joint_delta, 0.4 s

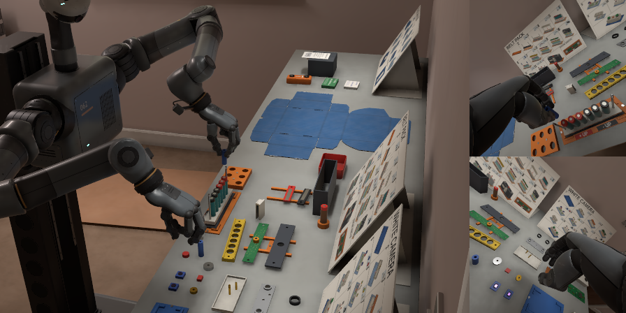R joints 2 81 6 131 65 -72 39, 515 -338 1011, 1 0 -100, 100 5 1, 24, tips 17 27 123, 25 67 125, 6 67 124, -13 40 67. L joints 97 66 -79 123 -111 82 -90, 468 64 1007, 1 -1 -100, -99 -16 -1, 4, tips 16 -36 124, 24 -58 125, 6 -55 124, -14 -43 56. Torso joints 613. Base. Camera 983 -1344 1789, -29 83 -47, 95 31 -3

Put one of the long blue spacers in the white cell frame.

R500500500501499500501501t500500500i500500500m500500500r500500500 L484540491527489503516496t502487496i499508497m500505497r500500500 B500500500
